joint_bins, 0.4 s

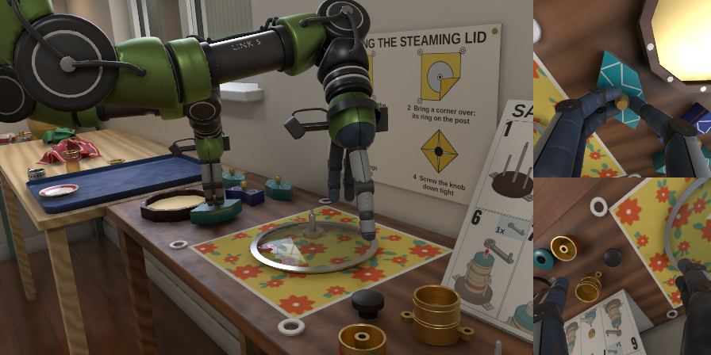R joints -7 24 74 -40 -107 -81, 598 -220 148, 0 0 -100, 18 98 0, 126, tips 0 -75 146, 12 74 147, -12 74 147. L joints -10 0 91 -40 -89 -91, 469 226 54, 0 0 -100, 19 98 0, 7, tips 0 15 145, 12 -10 146, -12 -8 146. Torso joints 727. Base. Camera 348 -803 368, 22 94 -26, 97 -24 -7

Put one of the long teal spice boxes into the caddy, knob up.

128 128 128 128 128 128 255 128 128 128 128 128 128 128 128 128 142 120 170 130 111 96 0 128 126 127 128 130 127 128 130 127 128 128 128 128
